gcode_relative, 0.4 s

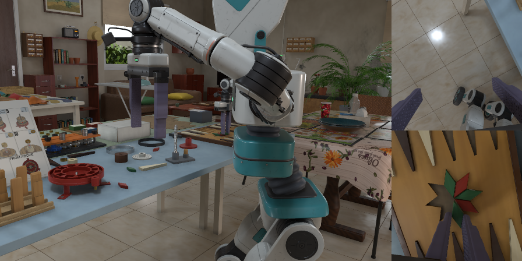R 150 -691 44, 0 0 -100, -84 -55 0, 19. L 360 420 271, 0 0 -100, 56 -83 0, 128. Base. Camera 201 1207 427, 6 -98 -20, -100 -6 3

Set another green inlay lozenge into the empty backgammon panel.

T1 G91 G1 X-0.1 Y0.0 Z-6.7 A0.0 B0.0 C0.0 S9.6
